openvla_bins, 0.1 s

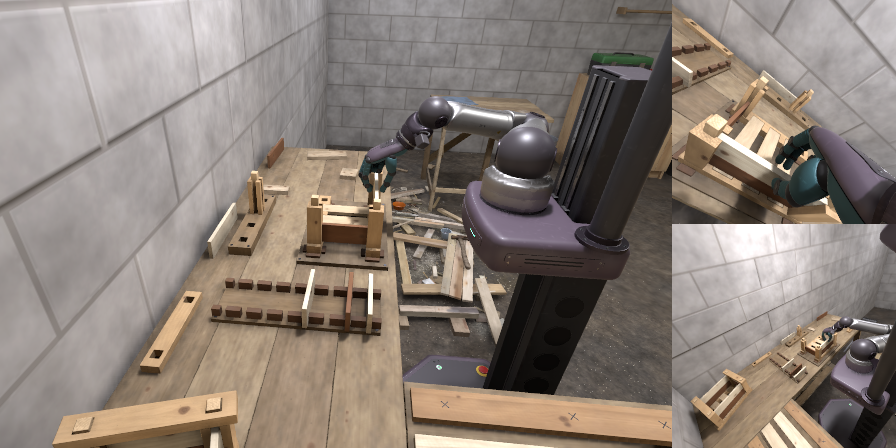R 108 -99 1080, -7 84 53, -99 -13 7, 18, tips 15 30 125, 23 64 126, 6 63 125, -10 40 65, -22 40 58. Base. Camera 606, 3 -86 -51

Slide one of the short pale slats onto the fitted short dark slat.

127 121 121 128 128 128 51 128 127 128 128 128 128 128 129 128 128 128 128 128 128 128 128 128 128
